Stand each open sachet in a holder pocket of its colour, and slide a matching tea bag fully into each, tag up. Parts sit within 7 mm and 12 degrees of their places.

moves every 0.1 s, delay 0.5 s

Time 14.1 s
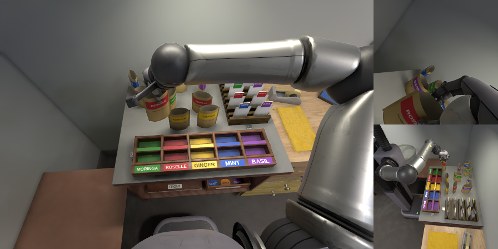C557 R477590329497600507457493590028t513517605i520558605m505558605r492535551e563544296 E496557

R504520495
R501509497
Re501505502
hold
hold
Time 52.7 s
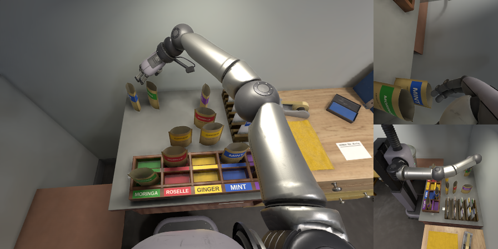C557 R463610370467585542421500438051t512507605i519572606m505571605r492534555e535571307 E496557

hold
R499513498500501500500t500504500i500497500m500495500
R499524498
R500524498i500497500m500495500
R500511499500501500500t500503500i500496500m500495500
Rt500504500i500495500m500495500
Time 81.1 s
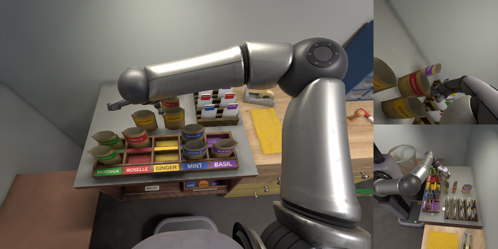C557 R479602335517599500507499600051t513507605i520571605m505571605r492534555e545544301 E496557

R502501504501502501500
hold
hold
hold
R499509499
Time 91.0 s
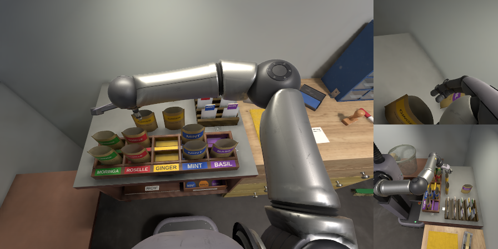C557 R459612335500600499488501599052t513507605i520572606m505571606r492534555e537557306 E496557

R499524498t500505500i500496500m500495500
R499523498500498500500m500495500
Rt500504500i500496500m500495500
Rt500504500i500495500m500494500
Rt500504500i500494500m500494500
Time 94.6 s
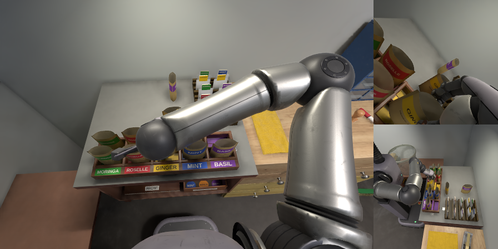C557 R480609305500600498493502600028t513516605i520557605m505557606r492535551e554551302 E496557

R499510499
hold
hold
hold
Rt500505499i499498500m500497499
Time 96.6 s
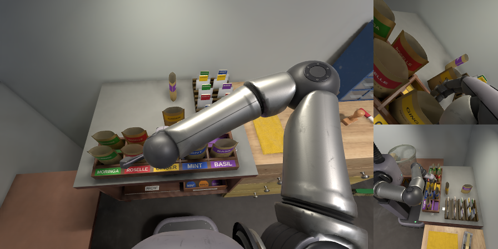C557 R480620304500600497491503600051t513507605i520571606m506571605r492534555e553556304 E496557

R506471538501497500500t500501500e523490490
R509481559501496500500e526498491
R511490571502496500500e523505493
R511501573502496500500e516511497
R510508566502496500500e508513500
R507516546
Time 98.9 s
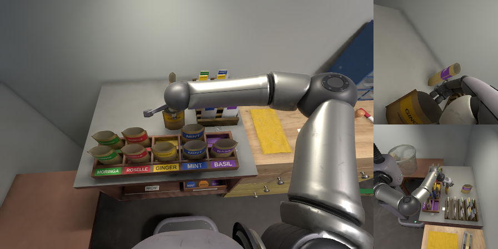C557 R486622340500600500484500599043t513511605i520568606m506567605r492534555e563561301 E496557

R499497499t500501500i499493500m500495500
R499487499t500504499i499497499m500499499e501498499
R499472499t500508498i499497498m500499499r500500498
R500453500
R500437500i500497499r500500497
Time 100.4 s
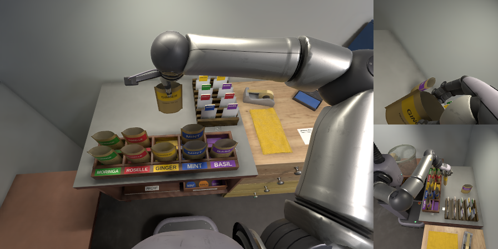C557 R484588334500600502488498599028t513517604i520558605m505558605r492535551e562545297 E496557

R499525499
hold
hold
hold
hold
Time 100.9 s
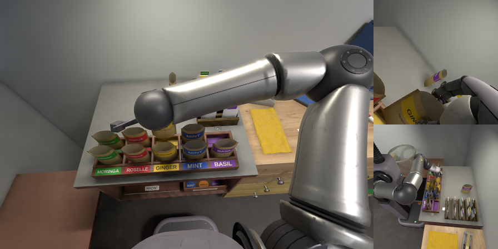C557 R479603319500600506494494600028t513517604i520557605m505558605r492535551e556547300 E496557

R500504499
R500511499500501500500
R500521498
R499528498
R499526498
R499519499e497512504
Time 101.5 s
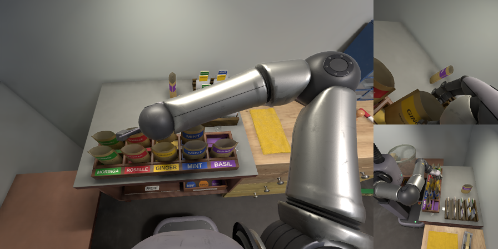C557 R479609319500600506493494600028t513517604i520557605m505558605r492535551e555550301 E496557

R500510499
hold
hold
hold
hold
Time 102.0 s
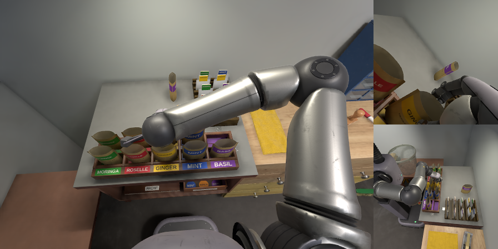C557 R479618318500600506494494600028t513517604i520557605m505558605r492535551e553553303 E496557

Rt500503500i499498500m500499500
Rt501500500i500499500m500499500
Rt500499500i500502500m500502500
Rt500497500i500503500m500503500
Rt500496500i500504500m500505500
Rt500493500i500510500m500509500r500500501
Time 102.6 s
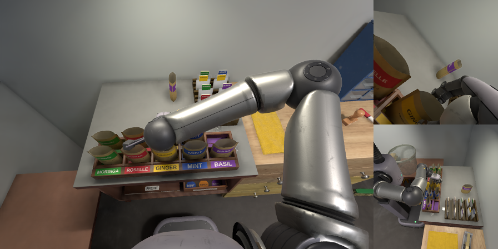C557 R479620318500600506494494600028t513517604i520557605m505558605r492535551e553555303 E496557

Rt500493500i500511500m500510500r500499503
Rt500495500r500499504
hold
Rr500500502
R499499500
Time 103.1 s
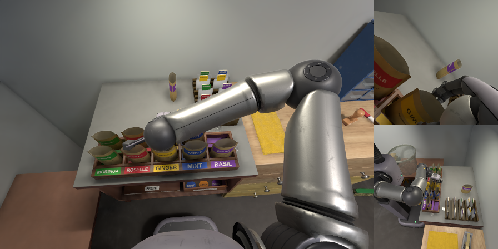C557 R479620318500600506494494600035t513513605i520561606m505562605r492535551e553555303 E496557

R499498501
R499492502
R499480502
R500465507500497499500
R500451516500491497500e515479489
R500449528500483495500e520482488
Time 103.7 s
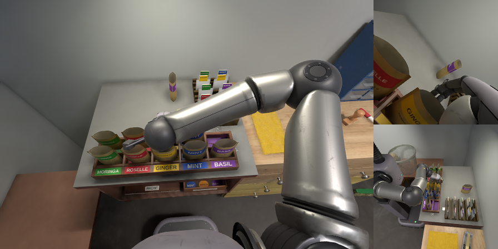C557 R479620318500600506494494600051t513507605i520571606m505571605r492534555e553555303 E496557

R501456539501474493500e521490489
R501468546502467491500e519497492
R502478549503464490500e514502495
R502485548504463490500e509507499
R502489546505463491500
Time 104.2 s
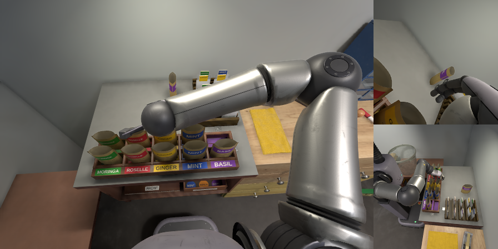C557 R480608322501600506489495599051t513507605i520571606m505571605r492534555e555550301 E496557

R501494545507463491500
R502498545508463492500
R502503545509463493500e495519508
R503507545509463494500e493526510
R503512546510463494500
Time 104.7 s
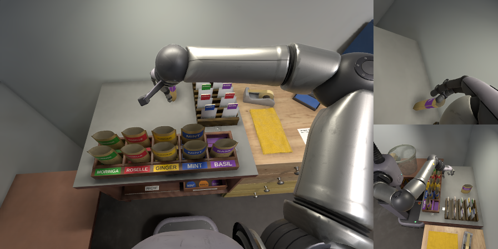C557 R481596342510599511443497582051t513507605i520571606m505571605r492534555e562548298 E496557

R503517548510463495500
R503526547510466496500
R503537543509471498500
R503543533507479499500
R502540519505488499500
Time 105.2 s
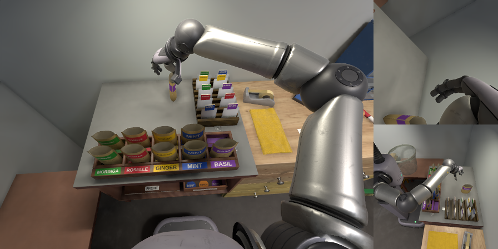C557 R482596362510596528409498541051t513507605i520571606m505571605r492534555e561555301 E496557

R501529508
R500515501
hold
hold
hold
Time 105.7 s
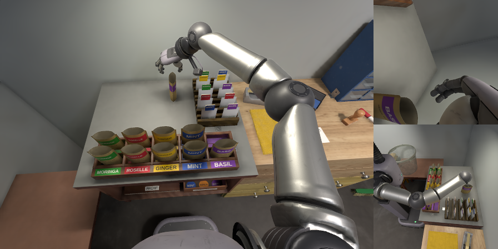C557 R483610380499591540400499499051t513507605i520571606m505571605r492534555e551569305 E496557

hold
hold
R499499498
R498498498
Re500505499
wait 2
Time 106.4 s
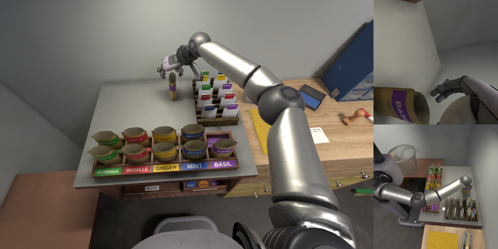C557 R483616382499591542400500496051t513507605i520571606m505571605r492534555e549573306 E496557

hold
hold
R500513499t500505500i500496500m500495500
R501525499
R501524499t500505500m500495500
Rt500504500i500495500m500495500
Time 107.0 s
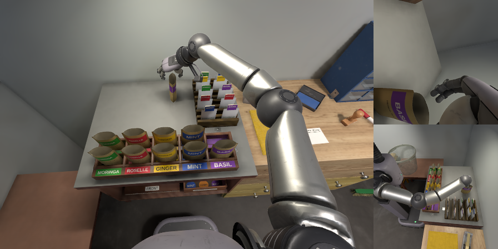C557 R483617381499591542400500496051t513507605i520571606m505571605r492534555e549576306 E496557

Rt500504500i500494500m500495500
Rt500504500m500495500
Rt500504500i500493500m500495500
Rt500504500i500493500m500495500
Rt500504500i500493500m500495500
R499496499t500500499i500498500m500495500
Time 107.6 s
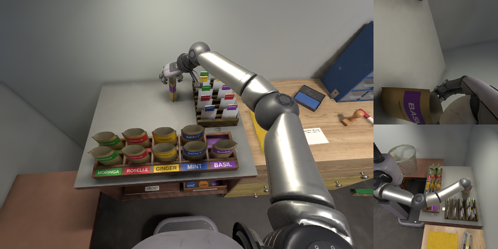C557 R483624381499591542400500496041t513512605i520567606m505565605r492534555e549579306 E496557

R499487499t500504499i499497499m500499499
R499474499t500507499i499496499r500500498
R499456499
R499442498t501507499m500498499r500500497e500476501
R499430499
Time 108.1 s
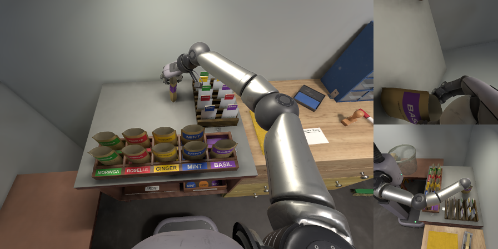C557 R483624381499591542400500496029t513516605i520558606m505558605r492534555e549579306 E496557

R501427496500502500500
R510436484500509500500r500501498
R520452469500518499500
R529473456500527499500e558473477
R532488451500532500500e555478474
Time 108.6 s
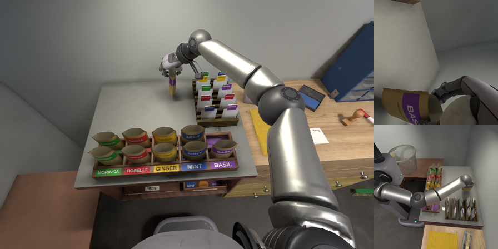C557 R483611381499591542400500496028t512517604i520558606m505558605r492534553e549573306 E496557

R531497452499535500500e546482474
R528500455499535500500e535483476
R526500457499536499500e525484480
R526500458499536499500e518486483
R526500459499537499500
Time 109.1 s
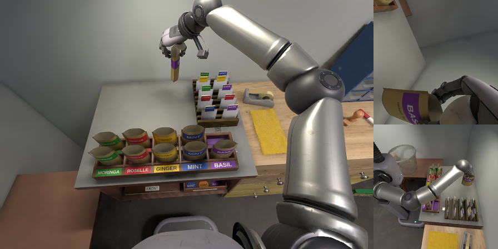C557 R489587374507590542401501513028t513517604i520558606m505558605r492535550e560559302 E496557

R527500460498537500500
R527500460498537500500
R528500458498536500500e506491491
R531500455499536499500e507492490
R533502453498535499500e508495490
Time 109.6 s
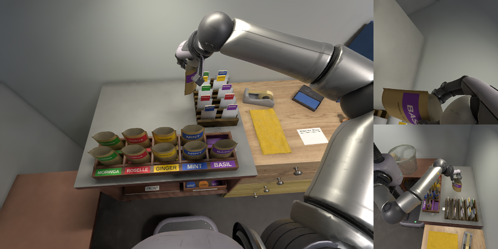C557 R503587354528590533421502561028t513517604i520558606m505558605r492535550e575551292 E496557

R531514455498530499500
R527530461498523499500
R517546475499513499500
R508553488499506500500e503522506
R501549496
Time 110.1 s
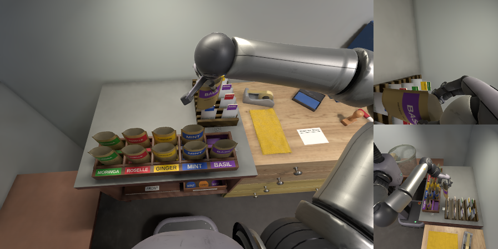C557 R516587336540591513463503593028t513517604i520558606m505558605r492535550e579547287 E496557

R498538499
R498522499
hold
R499502499
hold
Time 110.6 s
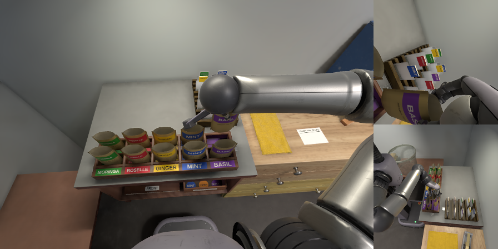C557 R526600322543590499493504600028t513517604i520558606m505558605r492535550e583550285 E496557

hold
hold
hold
R499500500
R498500501
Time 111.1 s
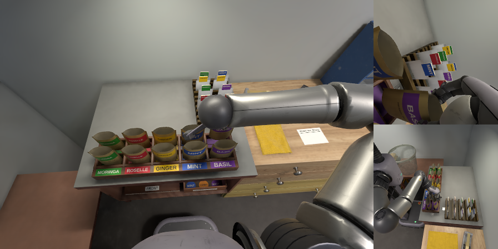C557 R526610322542591498493505600028t513517604i520558606m505558605r492535550e583554287 E496557

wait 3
R499499499
R499500499
R499504498
R499510497
R499520498
R498527499
R498526500
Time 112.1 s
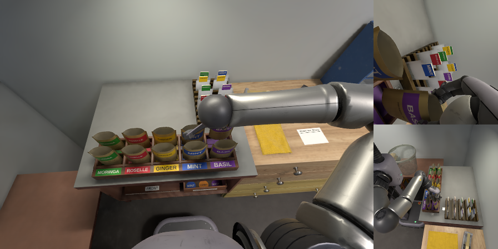C557 R526611322542591498493505600028t513517604i520558606m505558605r492535550e583554287 E496557

R499519500
R499510500
hold
hold
hold
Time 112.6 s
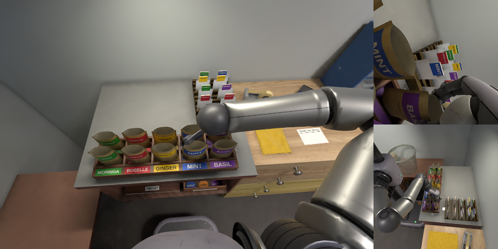C557 R526618321542591498493505600028t513517604i520558606m505558605r492535550e582556288 E496557

Rt501504500m500499500
Rt500501500i500499500
Rt500499500i500501500m500501500
Rt500498500i500503500m500502500
Rt500497500i500504500m500504500
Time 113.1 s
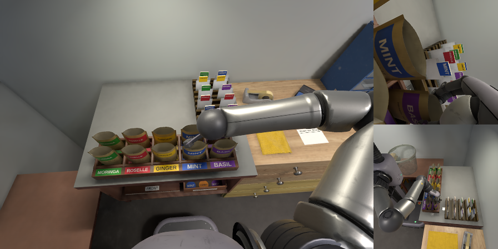C557 R526621322542591498493505600028t513517604i520558606m505558605r492535550e582558289 E496557

Rt500496500i500505500m500505500
Rt500491500i500512499m500511500r500499502
Rt500494500i500510499r500499504
hold
Ri500502500r500500503
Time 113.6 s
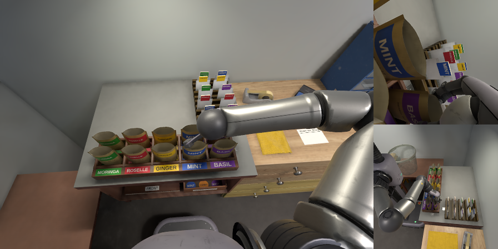C557 R526621322542591498493505600032t512515605i520559606m505559605r492535550e582558289 E496557

hold
R499499500
R499497501
R499490502
R499482503e502496497
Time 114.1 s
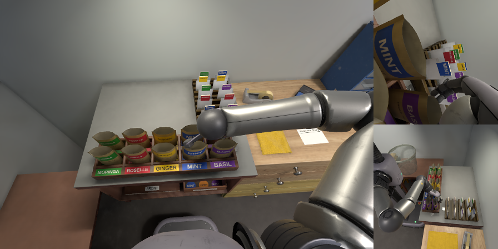C557 R526621322542591498493505600051t512507605i520571605m505571605r492534554e582558289 E496557

R499473502
R499467500
R499468500
R498474499
R498484499
hold
R499497500
